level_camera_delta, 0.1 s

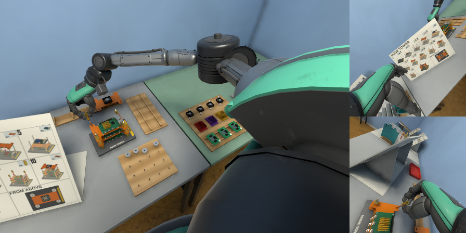R -309 454 414, -7 100 -2, -96 -7 -29, 4, tips 16 36 124, 24 55 126, 7 55 125, -10 42 59, -21 41 54. L -521 280 -92, 0 100 0, 30 0 -95, 96, tips 15 12 123, 21 -106 124, 4 -106 125, -13 -107 122, -28 -104 102. Base. Head -46 46. Camera 593, 2 74 67, 100 -3 0

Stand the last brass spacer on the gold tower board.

R500500500500500500496t500503499i499498499m500497499r500500500l500500500 L500500500 B500500500
